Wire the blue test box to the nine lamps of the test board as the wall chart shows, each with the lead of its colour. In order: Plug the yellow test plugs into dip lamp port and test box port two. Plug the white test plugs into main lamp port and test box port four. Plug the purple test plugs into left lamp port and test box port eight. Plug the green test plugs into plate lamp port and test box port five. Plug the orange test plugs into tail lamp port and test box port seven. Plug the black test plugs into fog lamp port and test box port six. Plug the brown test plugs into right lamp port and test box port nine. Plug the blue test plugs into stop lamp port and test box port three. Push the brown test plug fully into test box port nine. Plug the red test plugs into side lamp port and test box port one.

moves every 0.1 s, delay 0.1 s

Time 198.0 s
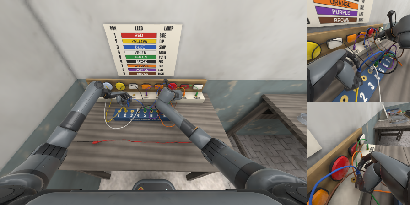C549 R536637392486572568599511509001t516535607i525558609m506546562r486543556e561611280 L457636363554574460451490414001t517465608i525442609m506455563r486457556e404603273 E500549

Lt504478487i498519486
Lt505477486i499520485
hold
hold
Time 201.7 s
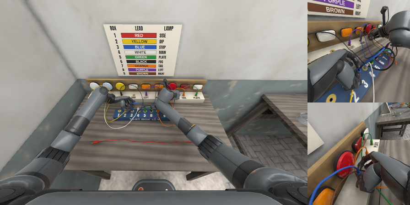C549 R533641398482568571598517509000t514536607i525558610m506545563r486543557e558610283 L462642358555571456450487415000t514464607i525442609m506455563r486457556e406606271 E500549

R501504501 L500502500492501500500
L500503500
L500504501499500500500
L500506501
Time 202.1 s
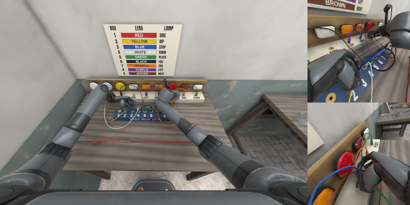C549 R533641398482568571598517509000t514536607i525558610m506545563r486543557e558610283 L462642358555566449449479417000t514464607i525442609m506455563r486457556e407605274 E500549

L500507501
L500509501
L500510501
L500510501
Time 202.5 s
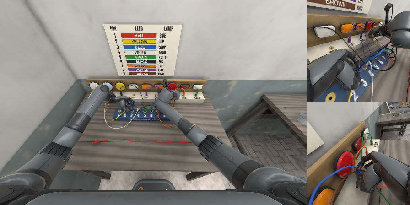C549 R533642398481568571598517509000t514536607i525558610m506545563r486543557e558610283 L462643358555566449449479417000t514464607i525442609m506455563r486457556e407605275 E500549

hold
L499509500
hold
hold
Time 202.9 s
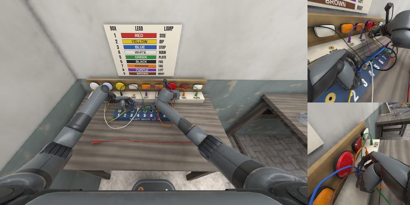C549 R533642398481568571598517509000t514536607i525558610m506545563r486543557e558610284 L462644358555567450449479417000t515464607i525442609m506455563r486457556e407605275 E500549

R501505503498500501500
R500506503497500501500
R500508503 L499510500500500500500
R501511503 L499511500502500500500
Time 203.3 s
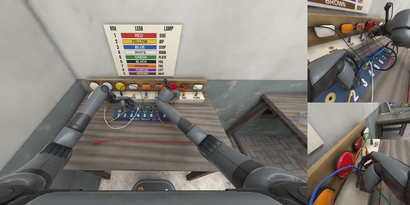C549 R533642399481569570598518509000t514536607i525559610m506545563r486543557e557609284 L462644359555567450449479417000t515464607i525442609m506455563r486457556e407605275 E500549

R501512502 L499513501
R501514502 L499514501
R501516503 L499513502
R501517502 L499514502
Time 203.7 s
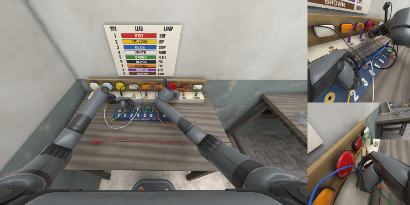C549 R533642399481569570598518509000t514536607i525559610m506545563r486543557e557609285 L462645359555568452449482416000t515464606i525442609m506455563r486457556e408606275 E500549

R503513503 L499515502
R504513503 L499516501
R501513502498501500500
R498513501 L498515502
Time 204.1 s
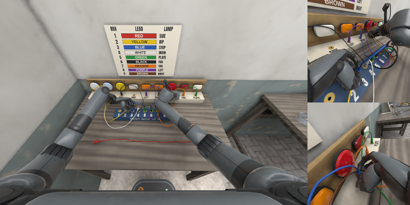C549 R533643400480569570598518510000t514536607i525559610m506545563r486543556e557609285 L462646359555568452449482416000t516465606i525442609m506455563r486457556e408606275 E500549

R499510502 L498513502
R500508502 L498511502
R501507502
hold
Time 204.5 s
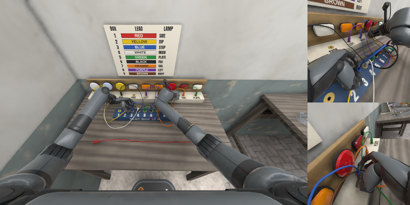C549 R533643399481570569598518509000t514536607i525559610m506545563r486543556e556609285 L462646359555568452449482416000t516465606i525442609m506455563r486457556e408606275 E500549

hold
R500504502t506519489i498480485m500500501 L498509501t505480490i499518488m500500501r500501501
R500501501500500500500t504509495i499490492m500499505r500498504 L499508500499501500500t503490496i499509494m500501505r500502504
R500500501t503496501i500502498m500498508r500499505 Lt501503501i500497499m500502508r500502506
R500499501t503491502i501507499m500500506r500497507 L499506500t501508502i501493500m500500506r500503508
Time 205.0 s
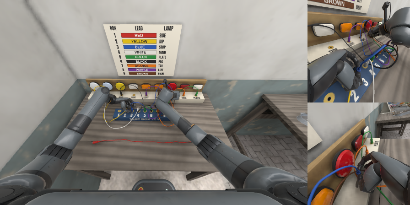C549 R533643398481570569598518509000t514536607i525559610m506544566r487542558e557610284 L462646358555568451448482416000t516465606i525442609m506456566r487458559e408606273 E500549

R500494499t503490502i501507499m500500506r500498508 L498500501t501509502i501492500m500500506r500501507
R502488496t502492500i501507500m500501505r500500508e507500499 L497491503500500499500t500508501m500499505
R504480488500499500500t500498499i500502500m500500504r500501504e513503493 L492481508i500498500m500500504
R506475481500496500500r500501501e518508487 L485473510501499502500i500501501
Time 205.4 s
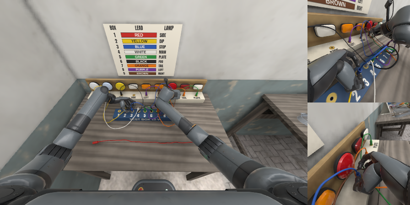C549 R534639396481570569598518509012t518526608i526566609m506544574r487540568e559610282 L461644358555567451448482416013t518474608i526434608m506456574r487460566e407605273 E500549

R508478480500488499500r500500499e526509481 L478466502502497508500t500499500
R508483483500480499500i500499500 L474462491503494515500i500501500
R508486485501476499500 L475463483505492519500t500498500
R507489487501475499500 L478466479505492520500
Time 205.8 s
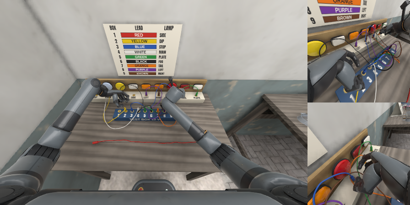C549 R537630388467570564594517530011t517527608i526566609m506544575r487540567e569613275 L451629358547578458458478412012t518474608i526435609m506456575r487459567e400600271 E500549

R507491489500475499500 L480471477505492520500t500498500
R507492492500475499500e535491487 L480477477505492521500
R506493493500475499500e535487490 L481485476504492521500
R505492492500476499500e533484492 L482492475504492520500
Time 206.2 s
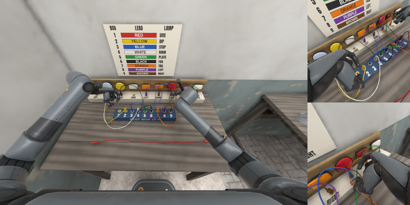C549 R539626383447570548576514563011t517527608i526565609m506544575r487540567e584612267 L441617349525592470477476406011t518473608i526435609m506456575r487459567e388594262 E500549

R505492492500476499500 L483498475504492520500
R505493493500475499500 L483502475505492521500
R505493494500475499500 L484506475505492521500
R505493495500475499500 L485509475504492520500
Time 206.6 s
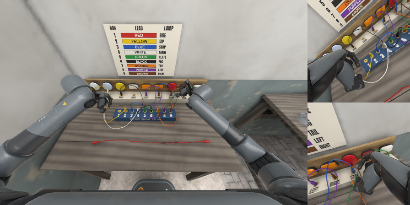C549 R540623379435572526548513587011t517527608i526565609m506544575r487540567e598604265 L432617338498598479497479402010t518472608i526435609m506456575r487459567e381588253 E500549

R505494494500475500500 L486513476504492520500
R504495494499476500500 L486515476505492521500
R503495494500476499500 L485517475505492521500
R502496493500475499500 L485519476505491520500
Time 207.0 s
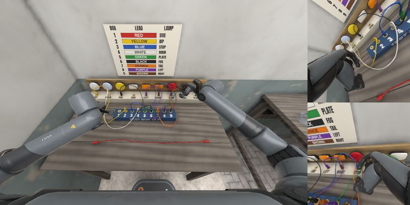C549 R541620375431573500513512598011t517527608i526565609m506544575r487540567e607593267 L424622327470594485515489402010t518472608i526435609m506456575r487459567e378584247 E500549

R501498492499475500500 L486521476505491520500
R499500491499476500500 L485524476505492521500
R494506489499476501500 L485528476505492520500
R489513486499477502500 L486532477505492519500
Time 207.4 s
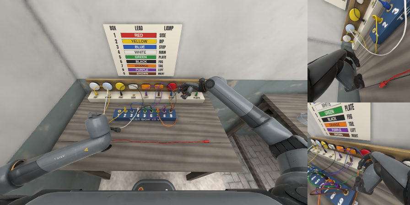C549 R541620370436573475476512596011t517527608i526565609m506544575r487540567e608587272 L417631316444582487528504404010t518472608i526435609m506456575r487459567e378585244 E500549

R484522485499482502500 L488535481504493516500
R482530486498488502500 L491535485503495512500
R484529489498493502500 L494531490501497508500
R488525491499496501500 L496525494500498505500
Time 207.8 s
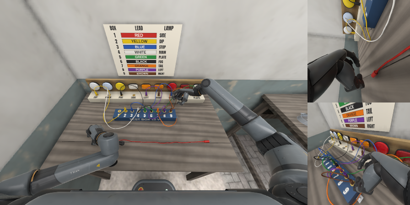C549 R534631363442570459453513588011t517527608i526565609m506544575r487540567e603590276 L412646308429569486534517408010t518472608i526435609m506456575r487459567e382593242 E500549

R493518494500498501500 L498518497
R496512496 L500512499
R498506498 L500507500
hold
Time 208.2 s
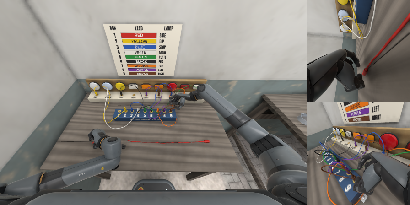C549 R531638361442569457451512586011t517527608i526565609m506544575r487540567e600594276 L411653307427567485535518408010t518472608i526435609m506456575r487459567e385596242 E500549

L500500500
hold
hold
R500501500 L501495501500501498500
R500501499 L502490503499502495500e493490501
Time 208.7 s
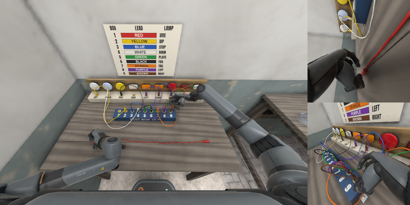C549 R531638361442569457451512586011t517527608i526565609m506544575r487540567e600594276 L411653307427567485535517408010t518472608i526435609m506456575r487459567e385596242 E500549

R499502498 L503483506498504491500
R498503498 L505477509498506487500
R497504497 L507471512497508484500
R497504496 L508466515495509481500
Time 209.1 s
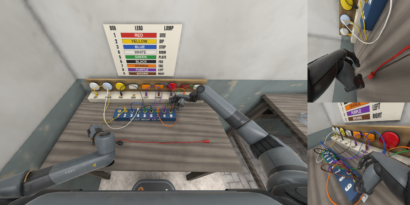C549 R531639360442569457451512586011t517527608i526565609m506544575r487540567e600595276 L413645311438578488530509405010t518472608i526435609m506456575r487459567e380590241 E500549

R497504496 L509465517495510479500e482458496
R497504496 L511466518495511479500e485460494
R498504496 L511468519495511478500e494482487
R498504497 L510469521495510478500e498496487
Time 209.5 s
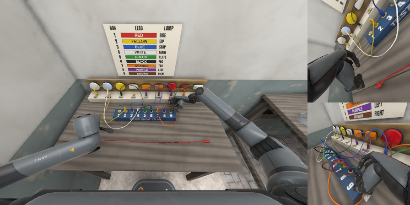C549 R529641359442569457451512586011t517527608i526565609m506544575r487540567e600596274 L418631319463592489516494401010t518472608i526435609m506456575r487459567e373574239 E500549

R498503498 L509472523496510478500
R499502499 L509474525496510479500
R499502499 L509478528495510479500
L510480531495510478500
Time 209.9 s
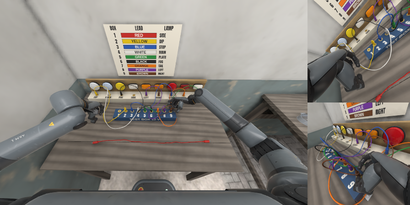C549 R529642358442569457451512586011t517527608i526565609m506544575r487540567e600596274 L423619329493599485497485401010t518472608i526435609m506456575r487459567e373572237 E500549

L512485534495510477500
L512489536495510477500
L512495540495510478500
L513500543495510478500
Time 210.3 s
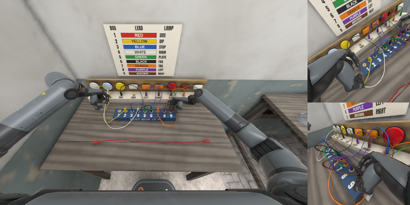C549 R529642358442569457451512586011t517527608i526565609m506544575r487540567e600596274 L430613344523594476475482405010t518472608i526435609m506456575r487459567e375577248 E500549

L515506543495509478500
L517513540495509478500
L520524531495508480500
L521535520495507484500
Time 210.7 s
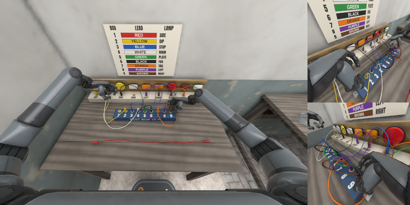C549 R529642358442569457451512586011t517527608i526565609m506544575r487540567e600596274 L438616362548580463456486411010t518472608i526435609m506456575r487459567e386585268 E500549

L518540505496504490500
L513539494498501495500
L509534490499499498500
L505528493
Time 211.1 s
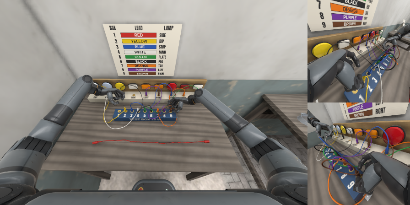C549 R529642358442569457451512586011t517527608i526565609m506544575r487540567e599596273 L445632363556570456449488415010t518472608i526435609m506456575r487459567e395593275 E500549

L503520497499500500500
L502513499
L501506500
L500502499
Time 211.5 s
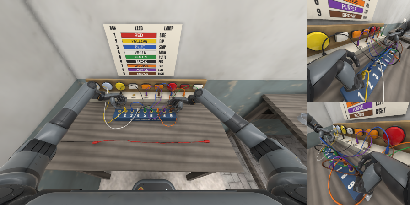C549 R529642358442569457451512586011t517527608i526565609m506544575r487540567e600596273 L447640361557569456450487415010t518472608i526435609m506456575r487459567e398596274 E500549

hold
hold
hold
hold
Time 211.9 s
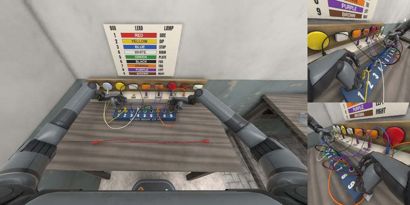C549 R529642358442569457451512586011t517527608i526565609m506544575r487540567e600596274 L447640361557570456450487415010t518472608i526435609m506456575r487459567e398597274 E500549

R500500499 L501502499
R499500498 L503505497
L504506496
L504505497
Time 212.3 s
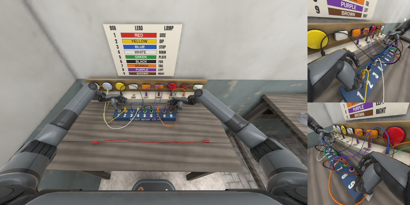C549 R528642357442569457451512586011t517527608i526565609m506544575r487540567e600597273 L447641361557570456450487415010t518472608i526435609m506456575r487459567e398597273 E500549

L504505498
L504506497
L504506497
L504505497
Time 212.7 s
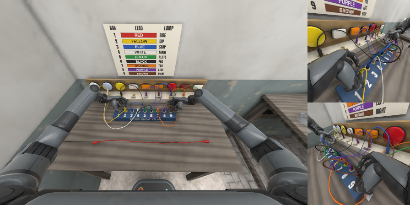C549 R528642357442569457451512586011t517527608i526565609m506544575r487540567e600597273 L449644359557570456450487415010t518472608i526435609m506456575r487459567e398598272 E500549

L503503498
hold
hold
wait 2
R500500501t500504500i499495500 Lt500496499i500505500
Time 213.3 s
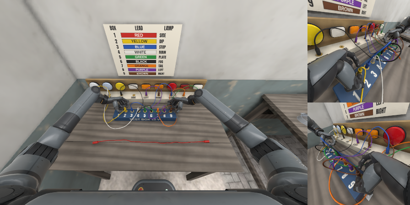C549 R528642357442569457451512586011t517527608i526565609m506544575r487540567e600597273 L450645359557570456450487415010t518472608i526435609m506456575r487459567e398599271 E500549

hold
Rt500504500 L500499500i500505500
Ri499495500 Lt500498500i500505500
R500501500t500502500 L500501500i500505500
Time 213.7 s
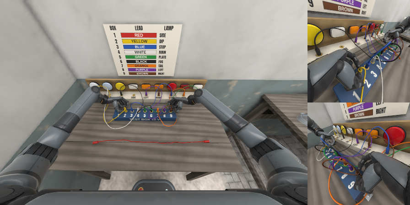C549 R528642358442569457451512586005t517531608i525560609m506544575r487540567e599597274 L450645359557570456450487415004t518469607i525440609m506456575r487459567e398599271 E500549

R500502500i499495500 L500502500t500498500i500505500
R500502500t500503500i500501500 L500503499t500502500i500501500
R500503500t501503498i500496498m500500499r500500499 L500503499t501493497i500507496m500500498r500500499
Rt502512494i499488493m500500497r500500497 Lt502485492i499514490m500500497r500500497
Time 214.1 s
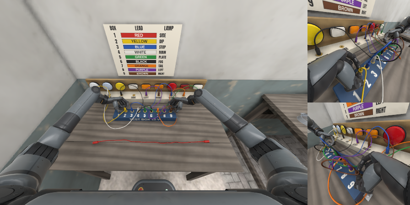C549 R528643358442569457451512586001t517533608i525558609m506544575r487540567e599597274 L450646359557570456450487415002t518469607i525444609m506456575r487459567e399599272 E500549

Rt503515492i499484490 L500501500t503479488i499518486
Rt502513494i499486492m500500497r500500497 Lm500500497r500500497
Rt503515492i499484490m500500497r500500497 Lt503477488i498520486m500500497r500500497
Rt503518491i499482489m500500497r500500497 Lm500500497r500500497
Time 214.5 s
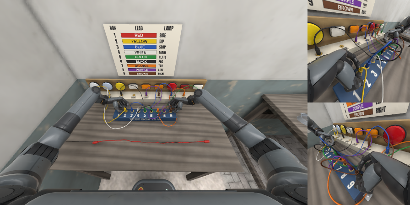C549 R528643358442569457451512586001t517533608i525557609m506544572r487540564e599597274 L450646359557570456450487415001t518468607i525444609m506456571r487459563e399599272 E500549

Rt503520489i498480487m500500497r500500497 Lm500500497r500500497
Rt504522487i499479485m500500497r500500497 Li498520485m500500497r500500497
Rt504523487i498478485m500500497
Ri498478484m500500497r500501497 L500502500499500500500m500500497r500499497
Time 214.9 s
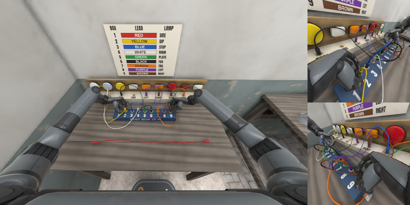C549 R528643358442569457451512586001t517533608i525557609m506544568r487541560e599597274 L450646359557570456450487415001t517467608i525444609m506456567r487459559e399599272 E500549

R500500500m500500497 L500502501498500501500
R500499500 L500503502498500503500
R500498500t504524486m500501498r500501499 L499504501m500499498r500499499
R500496500 L499505500
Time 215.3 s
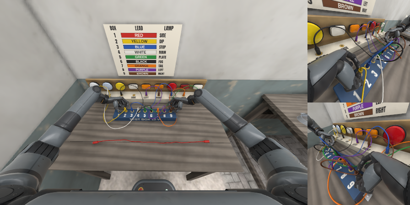C549 R528643358442569457451512586000t517533608i525557610m506544564r487542557e599597274 L450646359555570454450484415001t517467608i525444609m506456565r487458557e399599273 E500549

R499494500 L498507499
R499493500 L498507499
R500493501 L500507501
R500493501 L501507502
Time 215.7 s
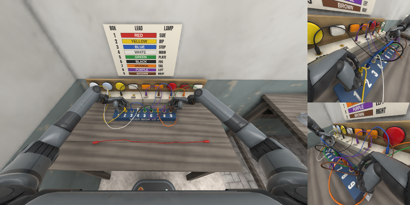C549 R528642358442569457451513586000t513535609i525557610m506545563r487542557e599596274 L450646359555570454450484415002t517468608i525444609m506455563r486458557e399599273 E500549

R500494501 L498507499
R500498502 L496506496
L498506498
L499506500t505477486
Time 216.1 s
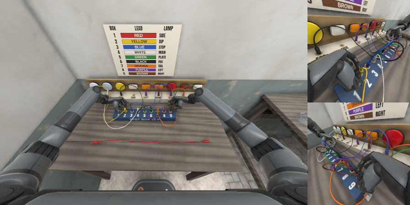C549 R528640358442569457451512586000t514534609i525556610m506545563r486542557e599596274 L449646359555570455450484415002t516468608i525445609m506455563r486458557e399599273 E500549

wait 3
L499506500
hold
R499501502
hold
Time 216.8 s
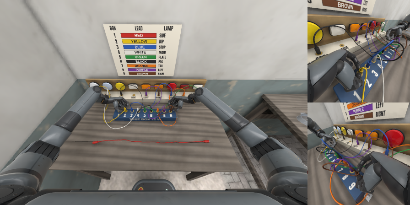C549 R528640358442569457451512586000t514534609i525556610m506545563r486542557e600596275 L450646360555570455450484415002t516468608i525445609m506455563r486458557e399599274 E500549

hold
R499501502499500500500 L499505500t505477487i498518487
R498501504495500499500 L499503500t502488495i499509495
R496501506491500499500 L500500500t500501500i500501500
